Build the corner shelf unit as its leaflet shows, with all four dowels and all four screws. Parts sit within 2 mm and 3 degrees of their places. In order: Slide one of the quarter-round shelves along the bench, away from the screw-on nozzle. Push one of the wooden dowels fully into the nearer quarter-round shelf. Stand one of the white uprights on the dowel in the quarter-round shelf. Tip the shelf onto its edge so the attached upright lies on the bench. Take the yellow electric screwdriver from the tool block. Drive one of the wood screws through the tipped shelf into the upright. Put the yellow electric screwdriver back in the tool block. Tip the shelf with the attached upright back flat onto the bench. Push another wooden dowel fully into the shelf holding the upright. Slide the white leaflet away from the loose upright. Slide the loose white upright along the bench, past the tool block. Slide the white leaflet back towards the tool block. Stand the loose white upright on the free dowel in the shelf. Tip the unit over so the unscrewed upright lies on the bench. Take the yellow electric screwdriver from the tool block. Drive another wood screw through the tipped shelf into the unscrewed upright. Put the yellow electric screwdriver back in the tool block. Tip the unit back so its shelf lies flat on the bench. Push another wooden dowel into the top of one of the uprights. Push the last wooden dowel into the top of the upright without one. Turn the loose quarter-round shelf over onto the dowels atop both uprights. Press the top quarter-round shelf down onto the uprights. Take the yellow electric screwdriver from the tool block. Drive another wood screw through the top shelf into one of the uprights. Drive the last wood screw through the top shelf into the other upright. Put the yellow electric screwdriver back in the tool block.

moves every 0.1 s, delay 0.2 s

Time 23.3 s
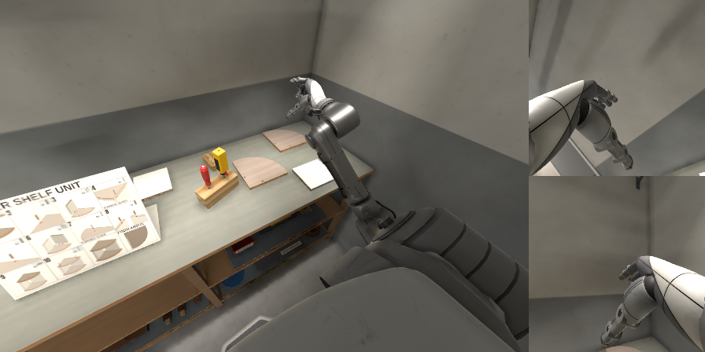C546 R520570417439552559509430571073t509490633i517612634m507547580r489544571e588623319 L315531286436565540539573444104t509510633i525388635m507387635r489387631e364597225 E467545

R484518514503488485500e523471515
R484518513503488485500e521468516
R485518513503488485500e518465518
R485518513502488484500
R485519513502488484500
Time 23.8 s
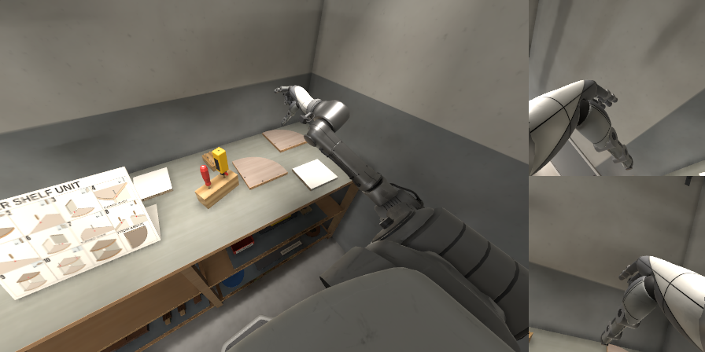C546 R513580424443564551478428566073t509490633i517612634m507547580r489544571e598611324 L315530286436565540539573444104t509510633i525388635m507387635r489387631e364597225 E467545

R484519514503488485500
R484519514503488485500
R484518513503489484500
R484517513503489484500
R484518513503488485500
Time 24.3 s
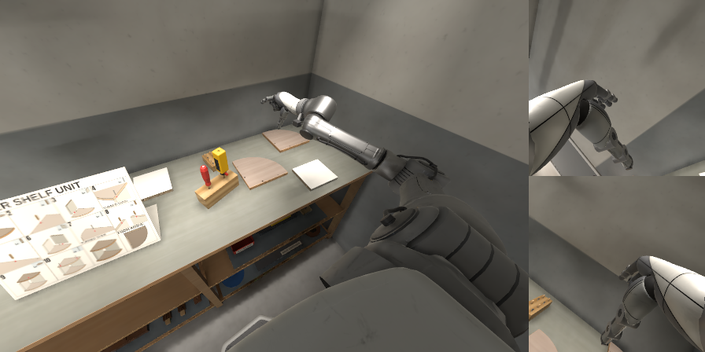C546 R503593432454578543442438553073t509490633i517612634m507547580r489544571e604587338 L315531286435565540539573444104t509510633i525388635m507387635r489387631e364597225 E467545

R485518513503488485500
R485518513503489484500
R485517513503489484500
R484518512503489484500
R484518512503489484500e465494521
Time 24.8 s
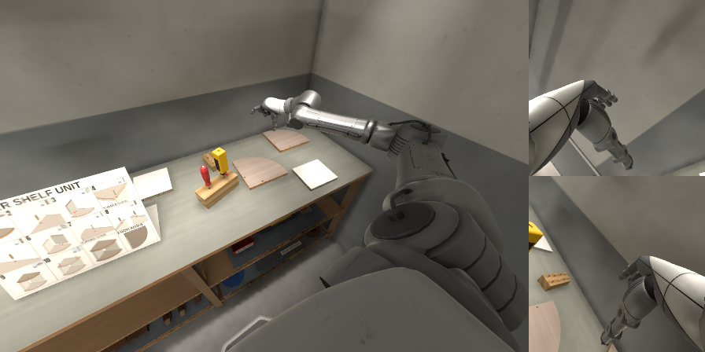C546 R496603439467586539420453537073t509490633i517612634m507547580r489544571e598571348 L315531286435565540539573444104t509510633i525388635m507387635r489387631e364597224 E467545

R484519512502489484500
R483520511502488485500
R483523511503488485500
R483531511503489485500
R484538511503490485500
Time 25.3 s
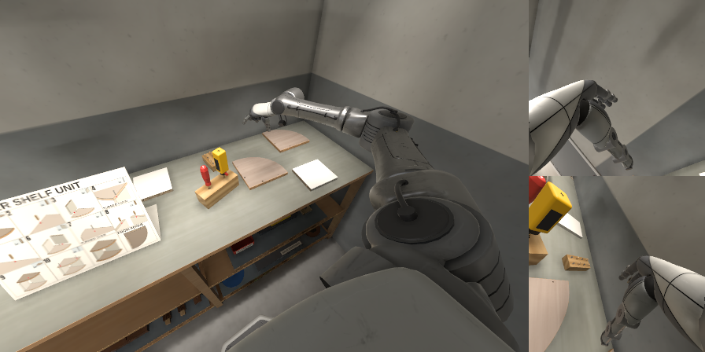C546 R488615446484591538404477516073t509490633i517612634m507547580r489544571e581566358 L316531286435565540539573444104t509510633i525388635m507387635r489387631e364597224 E467545

R488545508503492488500
R493549505502495492500
R498552502501497496500
R500549500
R501538498
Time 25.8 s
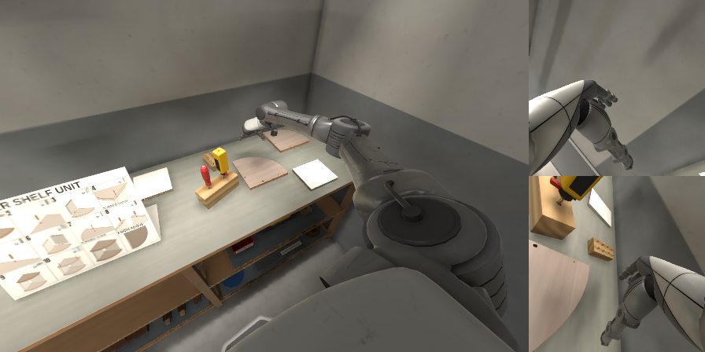C546 R482641451497592540400497500073t509490633i517612634m507547580r489544571e557577361 L316531286436565540539573444104t509510633i525388635m507387635r489387631e364597224 E467545

R501525498501501500500
R501511498
R501502498
hold
hold
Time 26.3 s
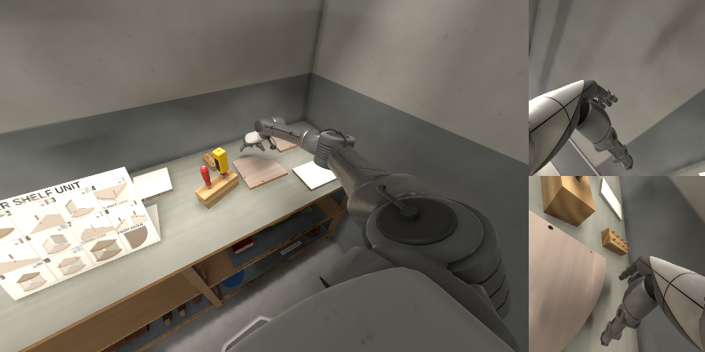C546 R482654451497591541400497500073t509490633i517612634m507547580r489544571e552584360 L316531286436565540539573444104t509510633i525388635m507387635r489387631e364597224 E467545

hold
hold
hold
R501497497
hold
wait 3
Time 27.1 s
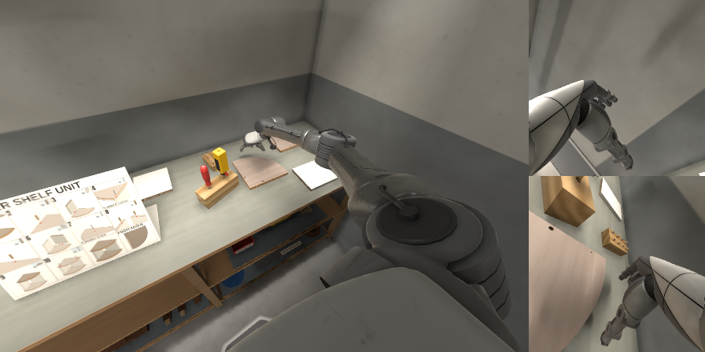C546 R482653450497591541400497500073t509490633i517612634m507547580r489544571e553584360 L316531286436565540539573444104t509510633i525388635m507387635r489387631e364597224 E467545

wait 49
R500505499
R500512500
R501521500
R501525499
R500520495
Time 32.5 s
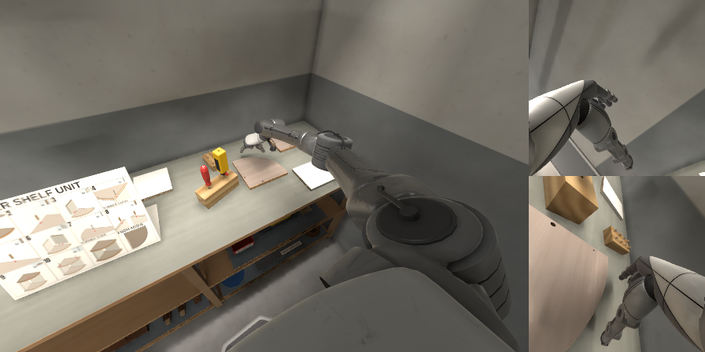C546 R482657451497591541400497500073t509490633i517612634m507547580r489544571e550585360 L316531286436565540539573444104t509510633i525388635m507387635r489387631e364597224 E467545

R501511490500501500500e502504498
R505504486501502500500
R508500483501503500500
R511498477500504500500
R514499470500506500500
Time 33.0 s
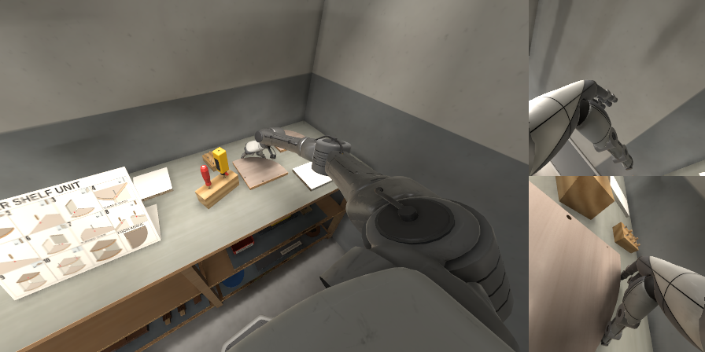C546 R483665448498591541400497502074t509490633i516613634m507547580r489544571e551589358 L316531286436565540539573444104t509510633i525388635m507387635r489387631e364597224 E467545

R515500466500507501500
R515501464499508501500
R514501465499508501500i500498501
R513501465500508501500
R512501465500508500500i501497501
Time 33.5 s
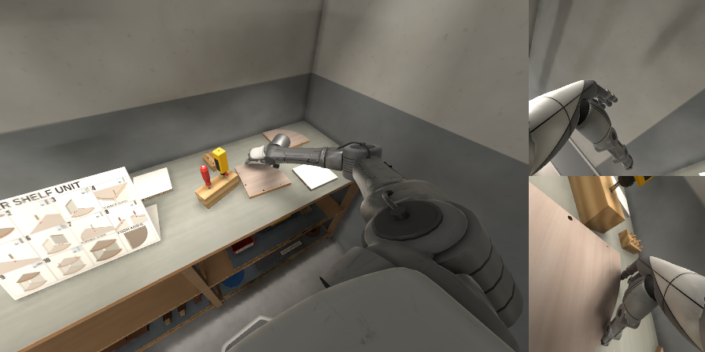C546 R491664431503591541401497515074t509490633i516614633m507547580r489544571e576591352 L316530286436565540539573444104t509510633i525388635m507387635r489387631e364597224 E467545

R512501465500508500500i501496501
R511501465500508500500i502496501
R510501464500508500500i502496501
R509501464500508500500i502495502
R509500465500508500500i502494502
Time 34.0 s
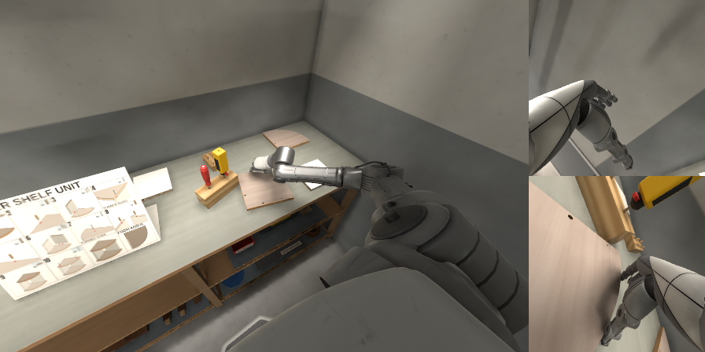C546 R496665415508591540404497528073t509490633i516611634m507547580r489544571e587599342 L316531286436565540539573444104t509510633i525388635m507387635r489387631e364597224 E467545

R507500464500508500500i502493502
R506501464500508500500
R505501463500508500500i501494501
R504501464500508500500t500501500i501495501
R503501463500508499500i501495501
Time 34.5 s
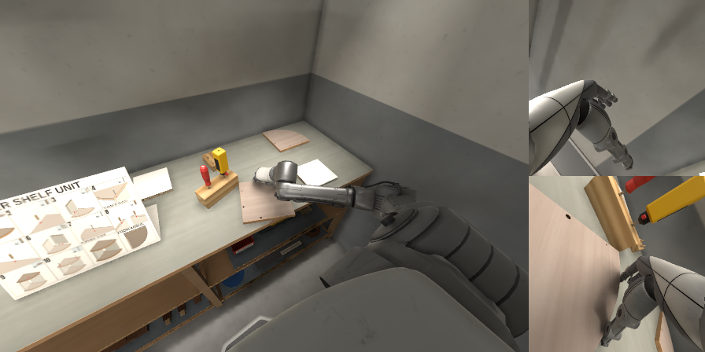C546 R500664397513591539409496541071t509489633i517606636m507547580r489544571e595608330 L315531286436565540539573444104t509510633i525388635m507387635r489387631e364597225 E467545

R502501464500508499500i501496501
R500501465500508500500i501496501
R500501467500507500500i501496501
R500501473499506499500
R500500481499504499500
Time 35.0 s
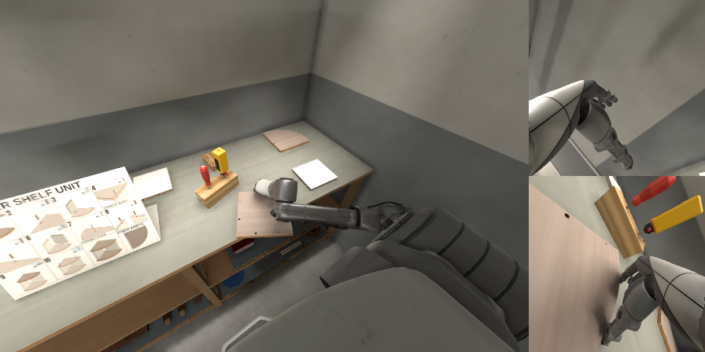C546 R501665378518591537415495553068t509490633i517602636m507547580r489544571e596618319 L315531286436565540539573444104t509510633i525388635m507387635r489387631e364597225 E467545

R503494493t500501500i501497501
R505486502500501500500
R504471504i501501500
R502459502t500499500i499510498
R501454500i499512497e500482522
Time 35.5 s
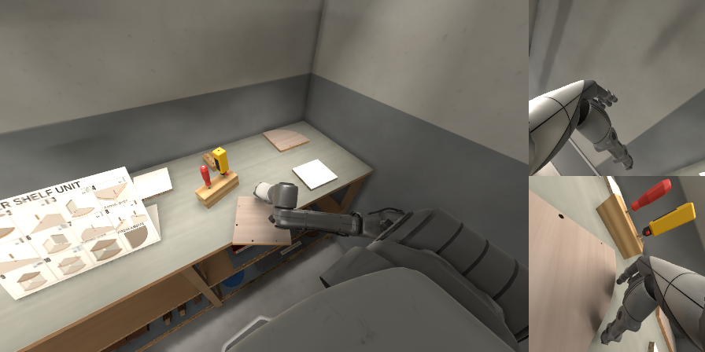C546 R502661373520591535418496557066t509491633i517599637m507547580r489544571e597621315 L315531286436565540539573444104t509510633i525388635m507387635r489387631e364597225 E467545

R501455500i499510497
R501464499
R501475499
R501487500
R500495500
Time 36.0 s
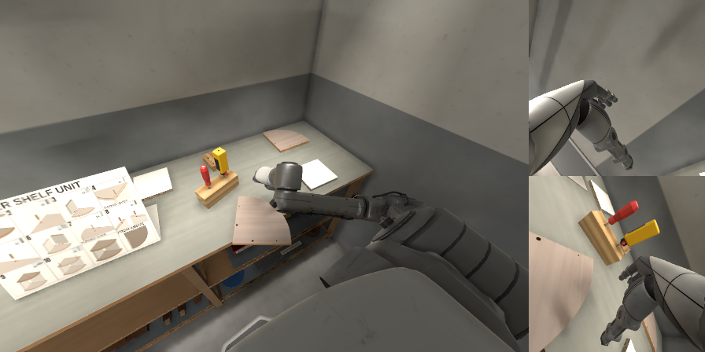C546 R503640373520591535418496557073t509490633i517612634m507547580r489544571e598612324 L315531286436565540539573444104t509510633i525388635m507387635r489387631e364597225 E467545

hold
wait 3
R501500499
R501501500
R501500500
hold
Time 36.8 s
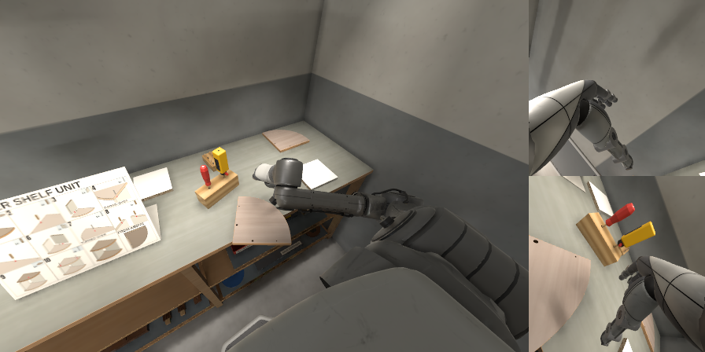C546 R503638374520591535418496557074t509490633i517612634m507547580r489544571e597611325 L315531286436565540539573444104t509510633i525388635m507387635r489387631e364597225 E467545

hold
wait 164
R496494503501501501500
R491488507501502503500
R485480513502503505500
R480473518503504507500
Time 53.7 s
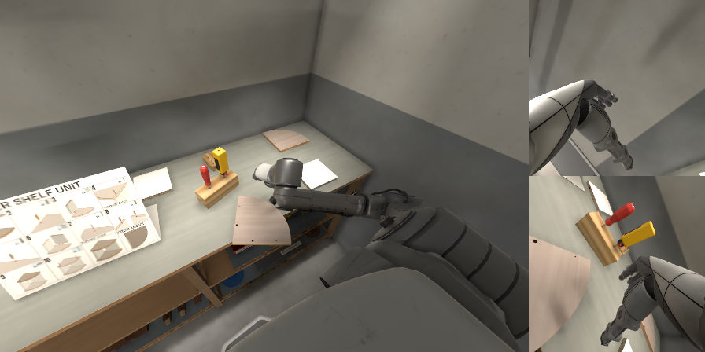C546 R501636375520591536419495558074t509490633i517612634m507547580r489544571e595612327 L315530286436565540539573444104t509510633i525388635m507387635r489387631e364597225 E467545

R476468520503505508500
R474466521503505509500
R474464520503505510500
R474462519502505510500
R475461517502504509500
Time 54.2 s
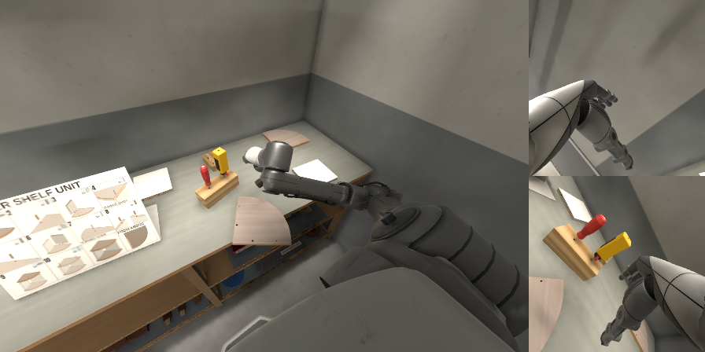C546 R490623384511592538425483563074t509490633i517612634m507547580r489544571e585612334 L315531286436565540539573444104t509510633i525388635m507387635r489387631e364597225 E467545

R475461516503504509500e471491519
R476461514502504510500
R476460513502504510500
R478461511502503509500
R480464509502503509500
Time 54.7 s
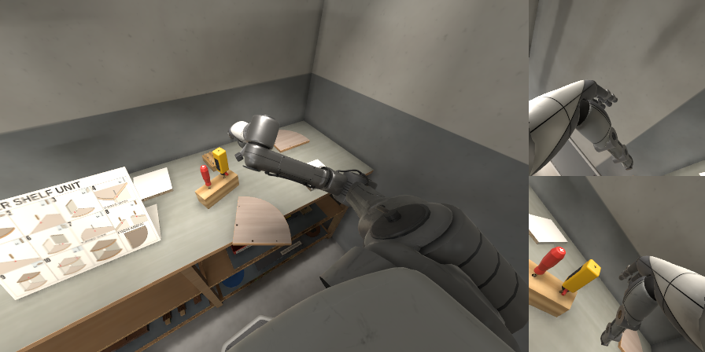C546 R474601394497591540435468569074t509490633i517612634m507547580r489544571e565608345 L316531286436565540539573444104t509510633i525388635m507387635r489387631e364597225 E467545

R485472507501502507500
R491481504501501505500
R497490502
R500497500
hold
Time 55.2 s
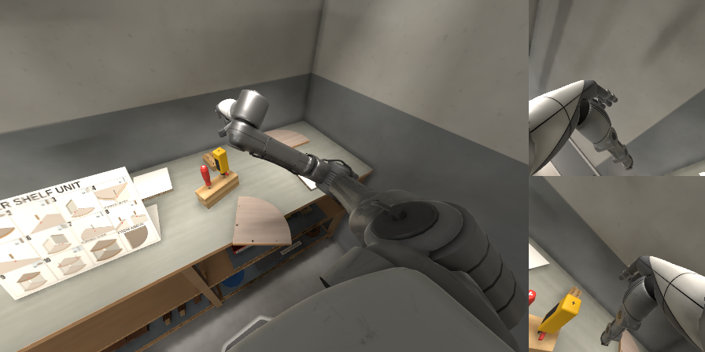C546 R466587398488590542442459571074t509490633i517612634m507547580r489544571e557605349 L316531286436565540539573444104t509510633i525388635m507387635r489387631e364597225 E467545

hold
hold
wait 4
B498502498
B492508489
B484518475
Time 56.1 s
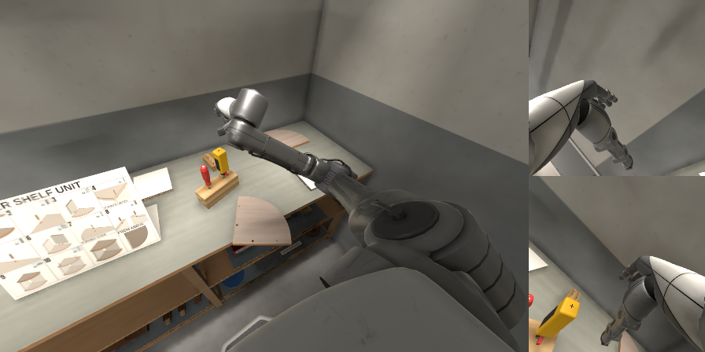C546 R465586399487590543443458571074t509490633i517612634m507547580r489544571e556605349 L316531286436565540539573444104t509510633i525388635m507387635r489387631e364597225 E467545

B474528461
B467537450
B462543443
B460546438
B460545438
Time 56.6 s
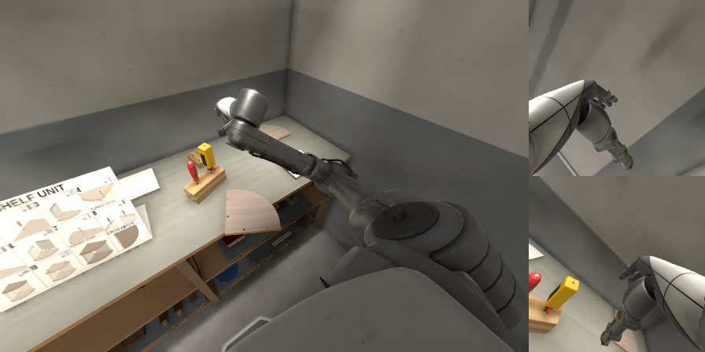C546 R465586398487590543443458571074t509490633i517612634m507547580r489544571e556604349 L316530285435565540539573444104t509510633i525388635m507387635r489387631e364597224 E467545

B463542443
B468536451
B475527462
B484517476
hold
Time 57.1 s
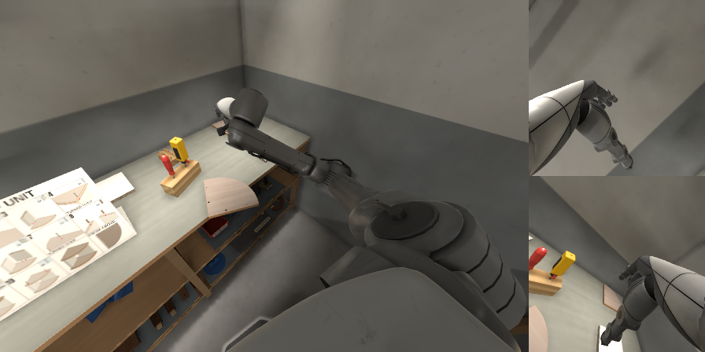C546 R465586399487590543443458570074t509490633i517612634m507547580r489544571e554605353 L315531287436565540540573444104t509510633i525388635m507387635r489387631e365597226 E467545

hold
hold
hold
hold
hold
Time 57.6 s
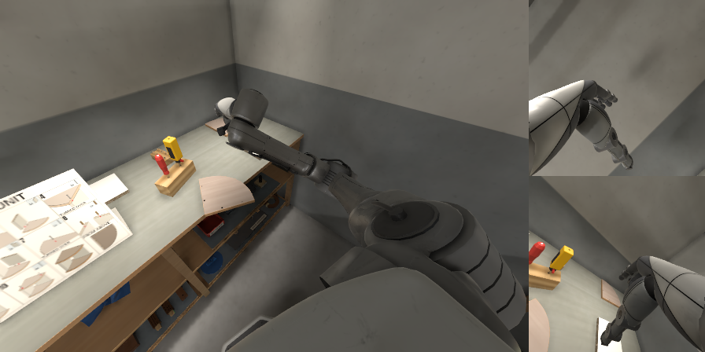C546 R465587399488590542443459571074t509490633i517612634m507547580r489544571e556604348 L315531287436566540539573444104t509510633i525388635m507387635r489387631e364597224 E467545

hold
hold
hold
hold
hold
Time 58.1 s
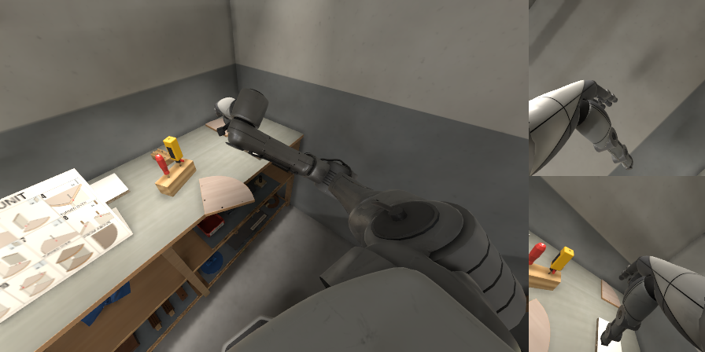C546 R465586399487590543443458571074t509490633i517612634m507547580r489544571e556605349 L316531286436565540539573444104t509510633i525388635m507387635r489387631e364597225 E467545

hold
hold
hold
hold
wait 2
R501501499 L501500499
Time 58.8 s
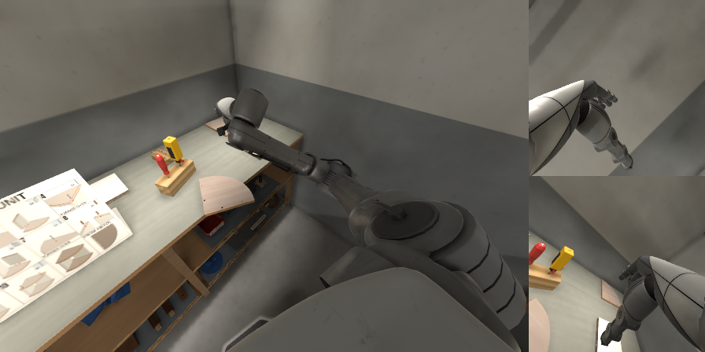C546 R465586399487590543443458571074t509490633i517612634m507547580r489544571e556605349 L316531286436565540539573444104t509510633i525388635m507387635r489387631e364597225 E467545

R501505499e499506500 L501504499e500506501
R501510499e499511501 L501510499e500512501
R501516500e498517501 L501516499e500518502
R501520500e499521500 L501520500e501522501
R501525499e500524498 L502525500e502525500
R501525499e500524498 L502525499e503526499
